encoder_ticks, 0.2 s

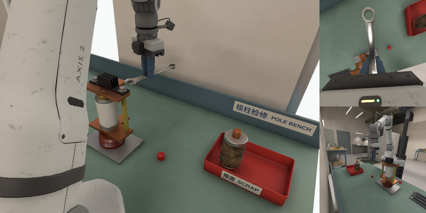R joints -63 33 88 0 60 40, 328 518 273, 0 -1 -100, 38 -92 1, 18. Torso joints 526. Base. Camera 162 -135 594, 25 79 -56, 95 -30 0
1334,2420,3049,2045,2729,2508,18,526,0,0,2048

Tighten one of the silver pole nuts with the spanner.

1325,2433,3045,2045,2719,2525,0,526,0,0,2048
